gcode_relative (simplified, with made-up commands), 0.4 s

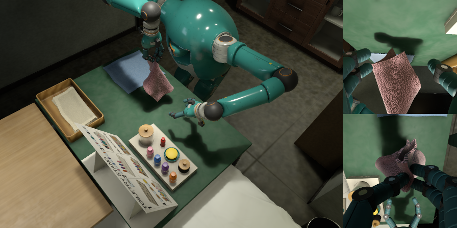R 396 69 274, 0 0 -100, -100 1 0, 0, tips 0 4 141, 12 22 146, -12 21 146. L 400 262 121, -2 -74 -68, 100 -3 1, 80, tips 0 49 145, 12 -48 147, -12 -48 147. Base. Camera 942 719 1057, -43 -40 -81, -73 68 5

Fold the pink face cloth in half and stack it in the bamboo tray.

T2 G91 G1 X0.0 Y0.0 Z0.0 A0.0 B0.0 C0.0 S79.8
